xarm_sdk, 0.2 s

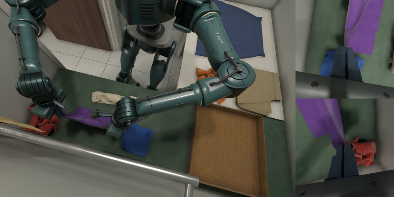R 609 -81 965, 22 -9 -97, 95 25 19, 2. L 547 145 960, 24 -28 -93, -95 -24 -17, 2. Base. Camera 571 290 1530, -33 -13 -93, -48 88 5
right.set_servo_cartesian([608.6, -81.0, 964.5, 169.0, 8.1, 103.3])
right.set_gripper_position(16)
left.set_servo_cartesian([547.4, 144.7, 960.2, -169.5, -19.2, -79.2])
left.set_gripper_position(18)
base.move(0.0, 0.0, 0.0)

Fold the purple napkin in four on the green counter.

right.set_servo_cartesian([623.5, -77.9, 948.5, 166.8, 5.4, 103.6])
right.set_gripper_position(41)
left.set_servo_cartesian([560.5, 148.7, 943.9, -166.9, -18.9, -80.1])
left.set_gripper_position(43)
base.move(0.0, 0.1, 0.0)
